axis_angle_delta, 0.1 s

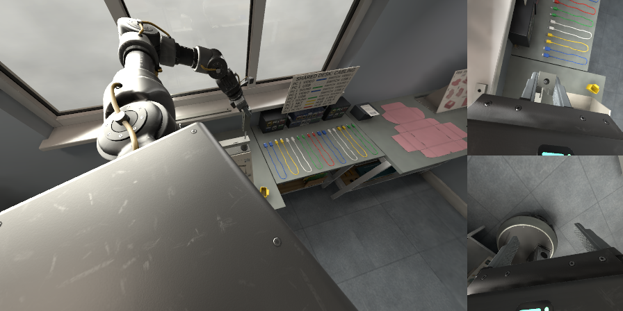R 59 -401 654, 0 0 -100, -71 -71 1, 110. L 507 526 1071, 46 -18 -87, -35 -94 1, 28. Base. Head 55 57. Camera 90 58 1609, 32 45 -83, 82 -58 0

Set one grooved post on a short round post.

right position: 0.0 0.0 0.0
left position: 0.0 0.0 -4.5; rotation: 0.19 -0.98 0.01 0.2; gripper: 0.0
base: 0.0 0.0 0.0
